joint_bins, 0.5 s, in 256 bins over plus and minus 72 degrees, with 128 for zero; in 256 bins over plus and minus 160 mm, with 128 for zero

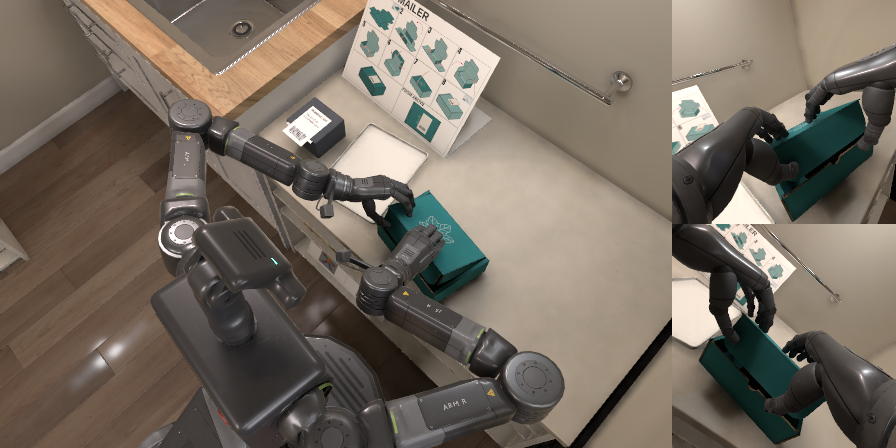R joints 92 28 -98 134 23 -91 96, 426 -8 907, 35 9 -93, 91 22 36, 79, tips 15 0 124, 21 94 125, 4 94 125, -13 94 122, -27 94 107. L joints 82 62 -92 130 22 -29 85, 452 83 909, 20 -54 -82, -84 33 -42, 44, tips 15 -18 124, 21 -75 125, 4 -79 126, -13 -82 121, -28 -73 109. Torso joints 227. Base. Camera 65 -318 1979, 22 40 -89, 78 -63 -9

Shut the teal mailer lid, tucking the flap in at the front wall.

126 127 128 128 130 127 128 209 128 128 128 128 128 128 128 128 128 128 128 128 128 128 128 106 129 137 130 88 129 143 80 128 131 128 128 127 128 128 128 128 128 129 128 128 128 128 128 128 128 128
